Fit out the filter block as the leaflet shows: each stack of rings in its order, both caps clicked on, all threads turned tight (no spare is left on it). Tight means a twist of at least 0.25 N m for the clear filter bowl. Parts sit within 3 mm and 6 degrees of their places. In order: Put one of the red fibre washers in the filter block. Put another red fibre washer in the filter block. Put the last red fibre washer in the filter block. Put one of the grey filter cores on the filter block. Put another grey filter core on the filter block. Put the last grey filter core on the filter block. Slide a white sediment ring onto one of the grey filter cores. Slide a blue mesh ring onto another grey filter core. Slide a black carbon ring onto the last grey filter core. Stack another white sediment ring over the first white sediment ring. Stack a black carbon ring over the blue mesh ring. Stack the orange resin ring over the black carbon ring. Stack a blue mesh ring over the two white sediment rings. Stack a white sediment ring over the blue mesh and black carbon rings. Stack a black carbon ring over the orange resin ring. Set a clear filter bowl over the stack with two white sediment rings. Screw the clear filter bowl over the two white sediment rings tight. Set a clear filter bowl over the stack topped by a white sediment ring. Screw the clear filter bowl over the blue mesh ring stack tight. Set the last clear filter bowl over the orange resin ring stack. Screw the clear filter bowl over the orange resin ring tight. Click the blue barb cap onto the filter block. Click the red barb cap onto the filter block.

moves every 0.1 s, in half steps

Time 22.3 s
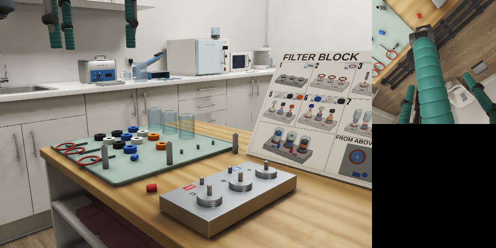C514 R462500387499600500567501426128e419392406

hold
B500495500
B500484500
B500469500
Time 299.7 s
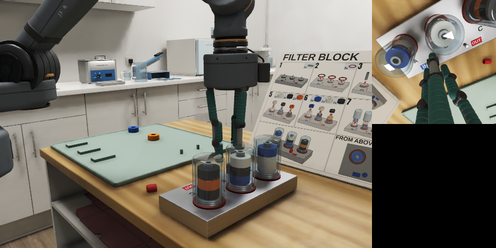C514 R524551402500600500449500414028e471455408

R474452496500442500506
R459472493500424500500
R449490492500416502500
R443500493498414502500
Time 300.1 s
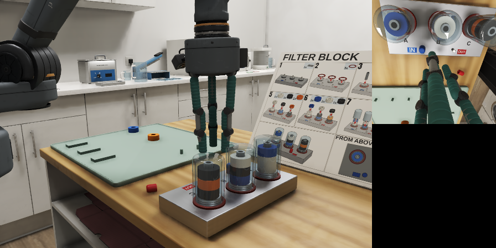C514 R514546400501600500505500400034e462448408

R443504493498414502500
R443506491498414502500
R443506491498414502500
R445506491500416502500
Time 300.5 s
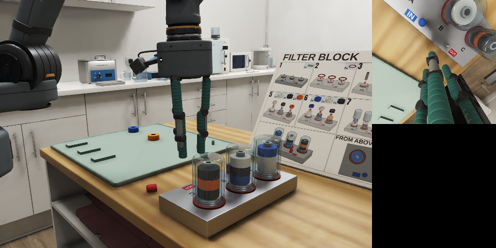C514 R502547399501600500565499424034e453442408

R445506491500414502500
R443506491498414502500
R443506493498414502500
R445512493498414502500
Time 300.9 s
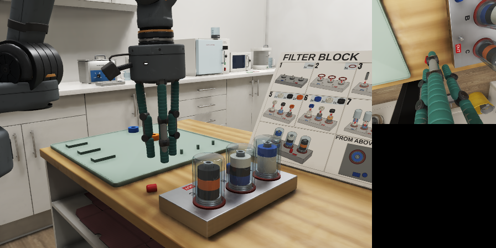C514 R490549397501600500598499479034e445439407

R449520492498416502500
R463530493498426502500
R478536496498440502500
R490526499500466502500
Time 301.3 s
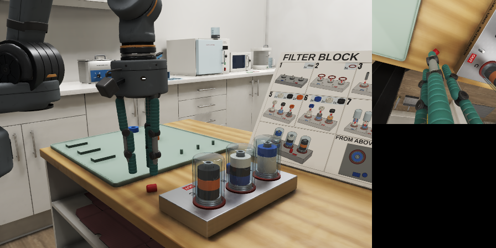C514 R482555396500600500596500529034e443438405

hold
hold
hold
R498520504500504500500e511508507
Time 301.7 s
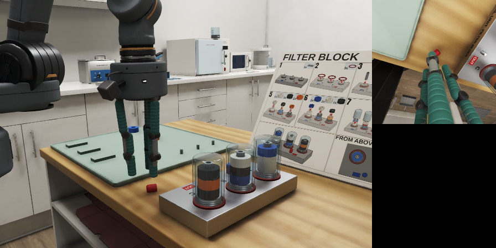C514 R482556396500600500595500531034e444438405

R497538506500508500500e523514508
R496536504
R498528500
R500524498500498500500
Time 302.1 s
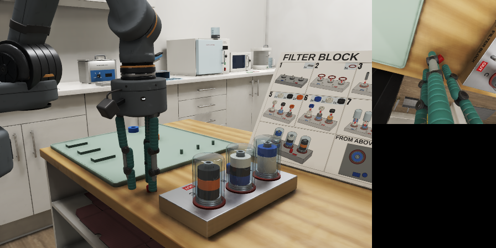C514 R482564396500600500596500528034e449441405

R500522500500496500500
Re504508504
R500504500
hold
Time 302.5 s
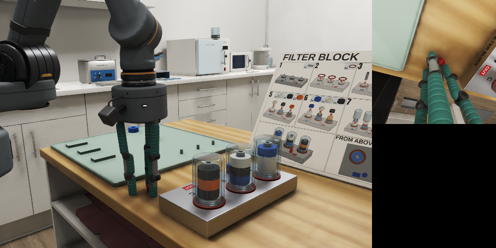C514 R482566397500600501596500529034e451442405

R500500500498500498487
hold
R498500502500500500500
R500500500
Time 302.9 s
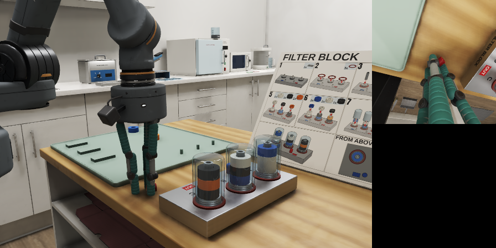C514 R482566397500600500596500529021e451442406

R502500498500500500495
R500500500500502500500
R500500500500504500500
hold
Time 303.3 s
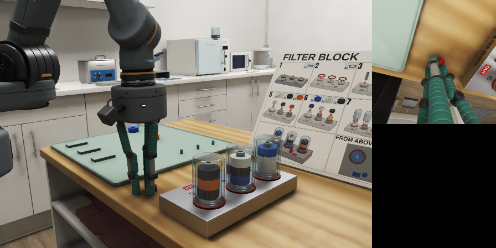C514 R482566397500600500596500528020e451442406

R500500500500502500507
R500500500
hold
hold
hold
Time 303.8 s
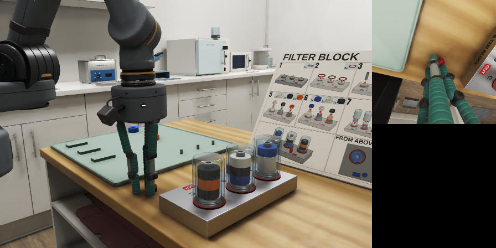C514 R482566397500600500596500527020e451442406

R499476512510516501500
R499456530522532502500
R501460554532546503500
R502476576539558507500
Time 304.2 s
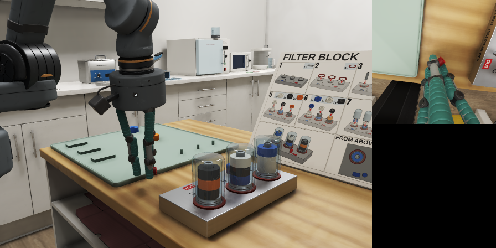C514 R481559405501599517600499500020e447440405

R503488586541562513500
R502492588544562516500
R502492588546560520500
R500492588544558524500e523520488
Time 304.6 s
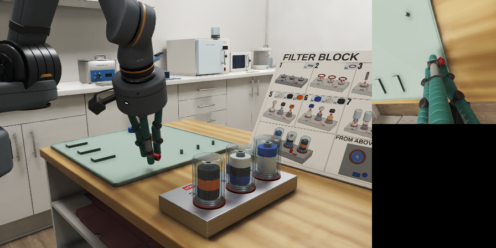C514 R482557424502589546589520458020e450441403

R502492588543556528500
R500490590543554532500
R501490586545550538500e537534487
R501490586546548540500
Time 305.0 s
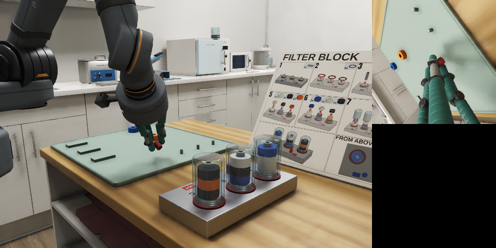C514 R482555443503571571558556441020e457447401

R499490586544544544500
R499492586544540548500
R501500584544536550500
R501512576540530549500
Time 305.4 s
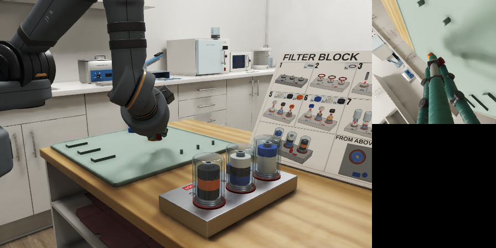C514 R482554462504547588515587453020e469459399

R498526550531520537500
R498534522518512525500
R499524506509506511500
hold
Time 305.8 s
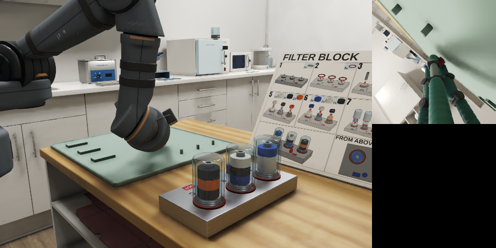C514 R482559466505536593497593464020e479474397

hold
hold
hold
R500502500
R500506500
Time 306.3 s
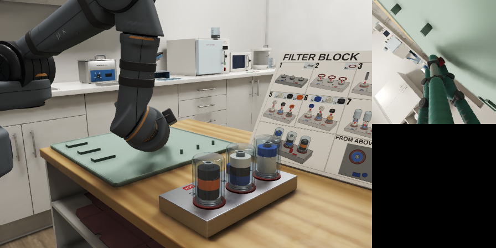C514 R482560466505536593498593464020e479474397

R500508500
R502508500
R500506500
R500500500
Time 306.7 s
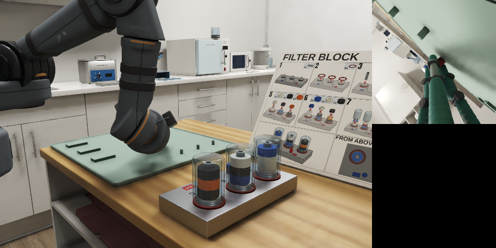C514 R482561466505535593498594465020e480476397

hold
hold
hold
hold
hold
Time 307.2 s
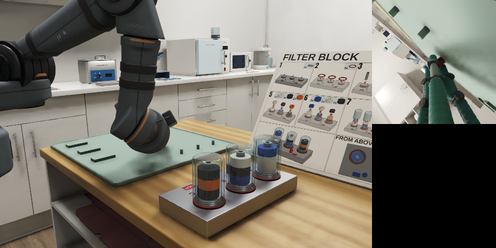C514 R482561466505536593498593464020e479475397

R500500500500500500511
hold
hold
hold
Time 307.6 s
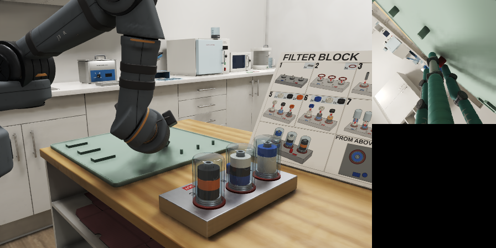C514 R482561466505536593498593464031e479475397

hold
hold
R499480492496500500500
R499462486490500501500
R499468490476500502500
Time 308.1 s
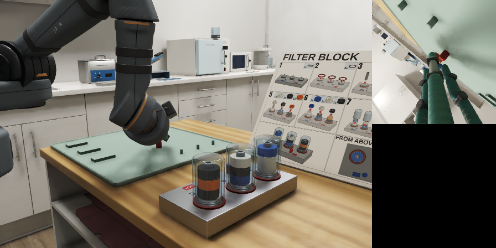C514 R482556464505542591497591458031e476468398

R500484498462500503500e423410563
R500494504456500502500e412416576
R501494506454500502500
R500492504454500502500
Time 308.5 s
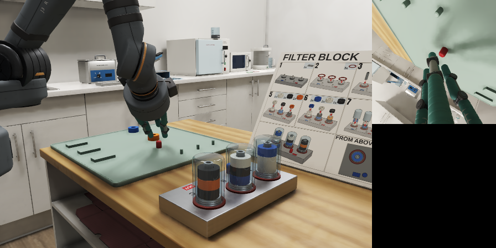C514 R482554465503569572496572431031e459450412

R500494504454500502500
R500494504454500504500
R500492504454502504500
R500492504456502502500
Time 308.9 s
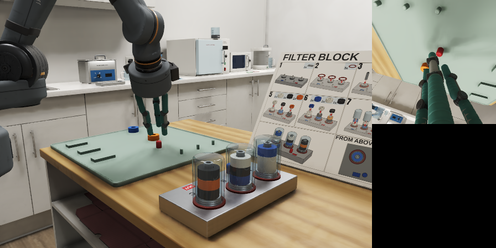C514 R482553465502590544495544410031e444442424

R501494506456502502500
R501496506454502502500
R501498506454502502500
R498506502458502504500
